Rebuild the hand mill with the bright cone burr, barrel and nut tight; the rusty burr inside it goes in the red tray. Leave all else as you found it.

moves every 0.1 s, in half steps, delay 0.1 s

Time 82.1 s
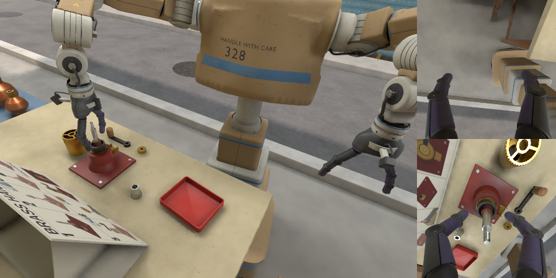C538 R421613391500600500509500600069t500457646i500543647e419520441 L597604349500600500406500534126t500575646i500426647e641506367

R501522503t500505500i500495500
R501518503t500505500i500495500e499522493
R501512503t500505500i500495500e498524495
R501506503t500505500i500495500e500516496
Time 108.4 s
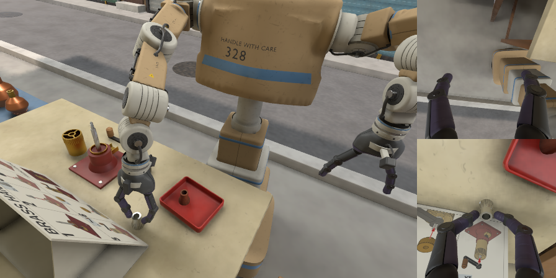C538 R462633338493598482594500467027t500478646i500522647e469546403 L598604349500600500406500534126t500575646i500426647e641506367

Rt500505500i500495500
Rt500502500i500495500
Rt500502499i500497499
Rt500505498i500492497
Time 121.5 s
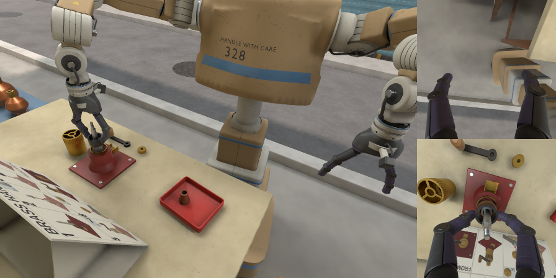C538 R421612391500600500594500467037t500473646i500527646e419519440 L597604349500600500406500534126t500575646i500426647e641506367

R501520503
R502516501
R501512503
R501510503
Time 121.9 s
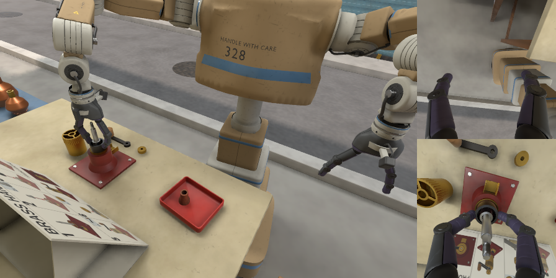C538 R421617391500600500594500467037t500473646i500527646e418523440 L597604349500600500406500534126t500575646i500426647e641506367

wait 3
Rt500508498i500489497
Rt500503499i500496499
Rt500499500i500501500
R501496503t500497500i500503500
R501486503t500495500i500505500
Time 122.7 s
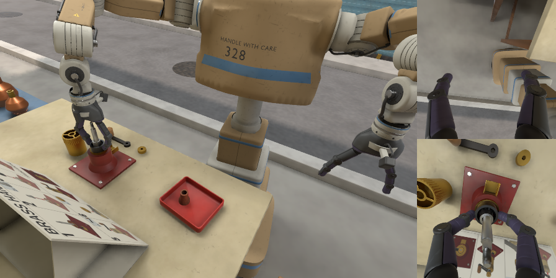C538 R421618391500600500594500467039t500472646i500527646e418524439 L597604349500600500406500534126t500575646i500426647e641506367

R501474503t500483500i500517500
R502456501t500482500i500518500
R502438501500498500500t500487500i500514500
R504426502500486500500
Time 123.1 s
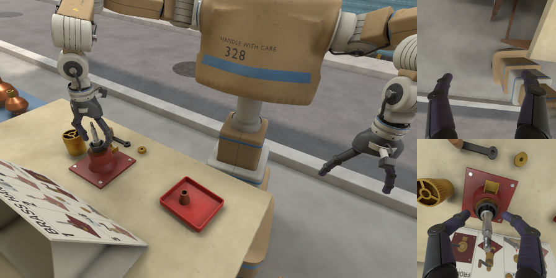C538 R421615391500600500594500467059t500461646i500537647e418522441 L597604349500600500406500534126t500575646i500426647e641506367

R501420503500470500500
R501422503500454500500
R498430504501444498500
R485442513503440499500e514460507
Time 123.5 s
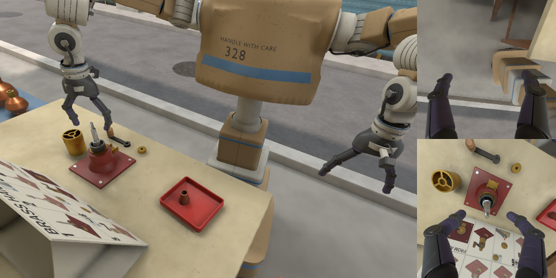C538 R421598391500600499599500486077t500453646i500547647e419513443 L597604349500600500406500534126t500575646i500426647e641506367

R465452525502440501500
R438470541500440500500
R416494555500438500500
R411530555499438502500
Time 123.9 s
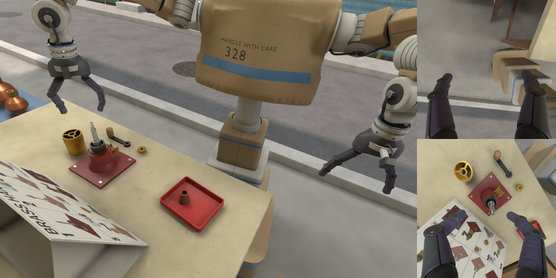C538 R414588395500600500596500529077t500453646i500547647e420507448 L598604349500600500406500534126t500575646i500426647e641506367

R426562546499438502500
R442588536501438503500
R454598531501438503500e477568502
R469590523499442502500e480570499
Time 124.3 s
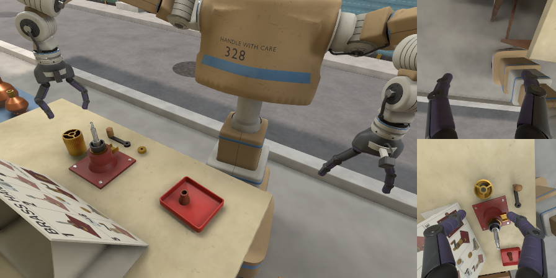C538 R398600405501600500573499568077t500453646i500547647e415513454 L597604349500600500406500534126t500575646i500426647e641506367

R481574517499448502500e487558500
R491552509499460502500e493540496
R497530505499474502500e495530496
R501514503499486502500
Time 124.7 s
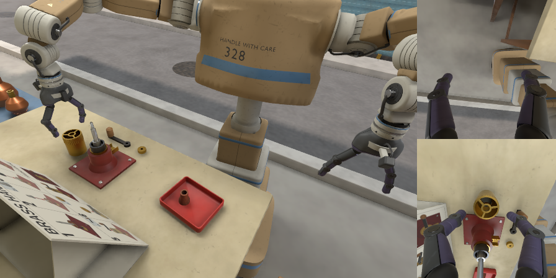C538 R392616408500600500544499590077t500453646i500547647e412525454 L597603349500600500406500534126t500575646i500426647e641506367

hold
hold
hold
hold
hold
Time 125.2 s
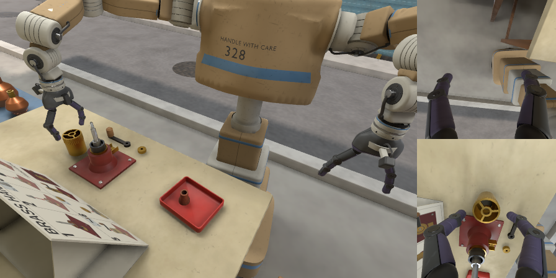C538 R392618408500600500538500592077t500453646i500547647e411527455 L597604349500600500406500534126t500575646i500426647e641506367

R504496500
hold
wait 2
R502504501t500506500i500495500
R502514501
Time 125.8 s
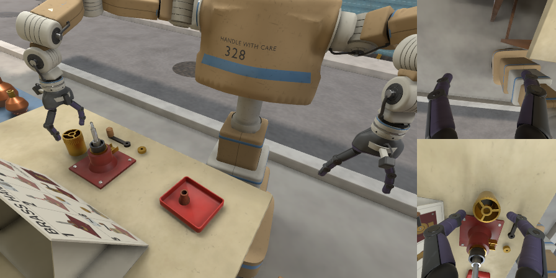C538 R392618408500600500538500592077t500453646i500547647e411527455 L597604349500600500406500534126t500575646i500426647e641506367

R504520502i500495500
R504522502t500505500i500495500
R502520501t500505500i500495500
R502516501i500495500e498520495
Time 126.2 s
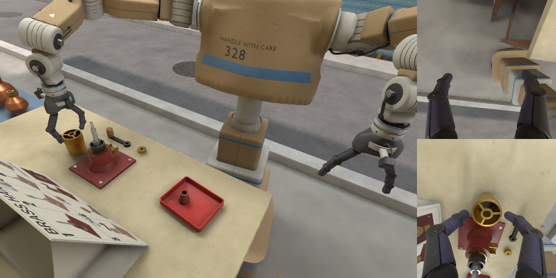C538 R393623408500600500538500592066t500459646i500542647e411529454 L597604349500600500406500534126t500575646i500426647e641506367

R502508501t500505500i500495500
R503502504t500505500i500495500
Rt500505500i500495500
Ri500494499
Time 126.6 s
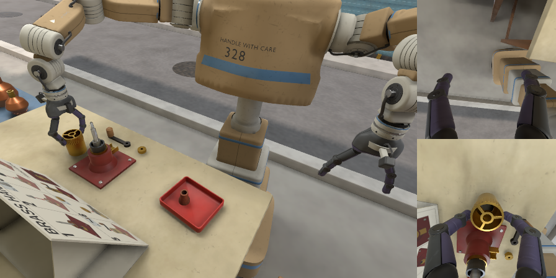C538 R393625408500600500538500592055t500465646i500537647e411532453 L597603349500600500406500534126t500575646i500426647e641506367

R502498501t500512497i500482496
Rt500520494i500470491
Rt500523494i500467490
Rt500523493i500466489
R503492504
R503486504
R502474501
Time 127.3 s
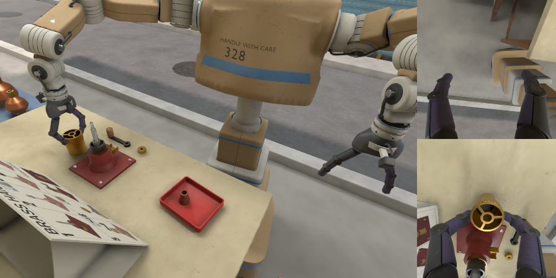C538 R392625408500600500538500592052t500467646i500535646e411532453 L597604349500600500406500534126t500575646i500426647e641506367

R504460500500496500500
R508444497500478500500
R513432495500456500500
R526414488500434500500
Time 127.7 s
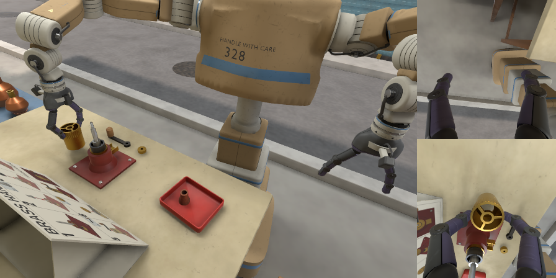C538 R393617408500600500528500596051t500467645i500535646e411528455 L597604349500600500406500534126t500575646i500426647e641506367

R537402483500418500500
R544394477500410500500
R548394474501406498500e529428476
R550396475503406499500e540416473
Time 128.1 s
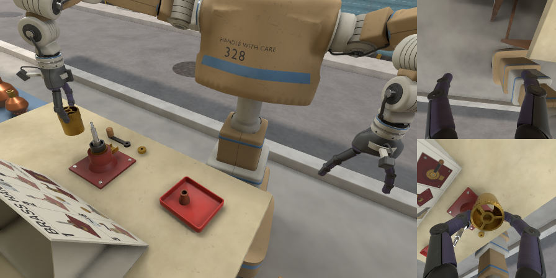C538 R400597403500600499470501595051t500467645i500535646e413518455 L597604349500600500406500534126t500575646i500426647e641506367

R551398474502408501500e545420471
R560410469500410500500e547432467
R568426464500410500500e553438464
R566464465500416500500e543460466
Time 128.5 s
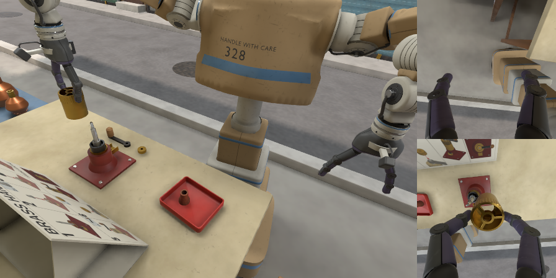C538 R411578397500600499417500556051t500467645i500535646e421502450 L597604349500600500406500534126t500575646i500426647e641506367

R557500470501424498500
R536518482501442498500
R514520494500462500500
R504512502498482499500
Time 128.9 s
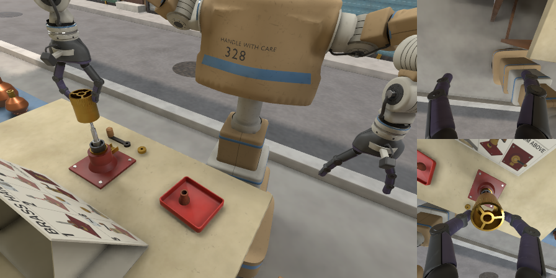C538 R421578391500600501400500510051t500467645i500535646e427497445 L598604349500600500406500534126t500575646i500426647e641506367

R500502504498494499500
hold
hold
R502496501
hold
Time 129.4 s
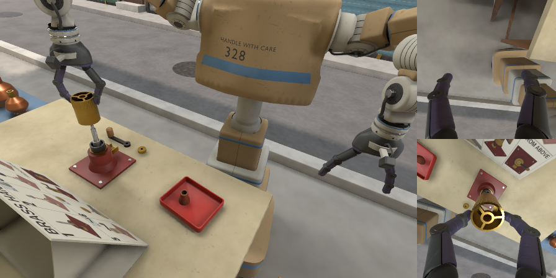C538 R421580391500600500400500504051t500467645i500535646e427498445 L597604349500600500406500534126t500575646i500426647e641506367

hold
hold
hold
R502498505
hold
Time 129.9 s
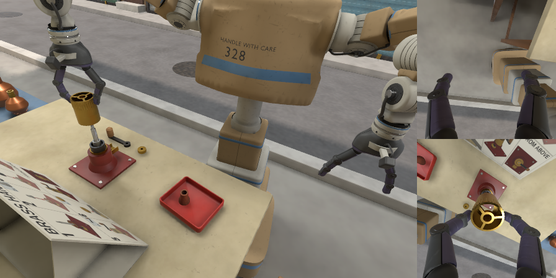C538 R421580391500600500400500505051t500467645i500535646e427498445 L597604349500600500406500534126t500575646i500426647e641506367

R501496503
hold
hold
R505506504
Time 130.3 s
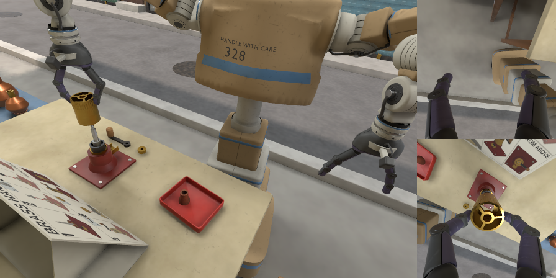C538 R421580391500600500400500505051t500467645i500535646e427498445 L597604349500600500406500534126t500575646i500426647e641506367

R506520505
R505538504
R503550504
R501556503
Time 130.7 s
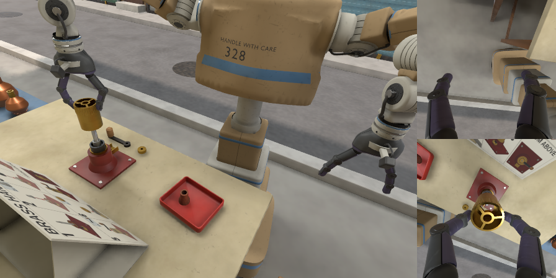C538 R421586391500600500400500505051t500467645i500535646e425500445 L597604349500600500406500534126t500575646i500426647e641506367

R502554501e485540486
R504544502e486538489
R503536504
R503528504
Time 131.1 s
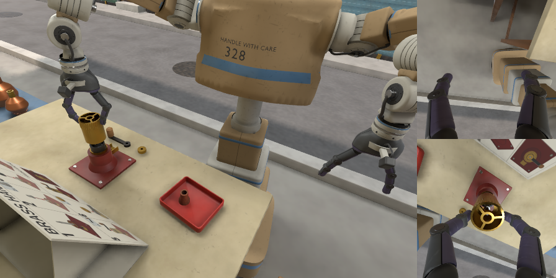C538 R421596391500600500400500505051t500467645i500535646e422508443 L597604349500600500406500534126t500575646i500426647e641506367

R501524503
R501522503e495522491
R501518503e495524493
R501514503
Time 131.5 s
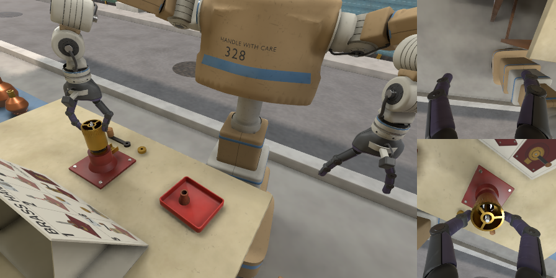C538 R421603391500600500400500505051t500467645i500535646e421512442 L597604349500600500406500534126t500575646i500426647e641506367

R501510503
R502506501
R504506502500504500500
R504502502500522500500
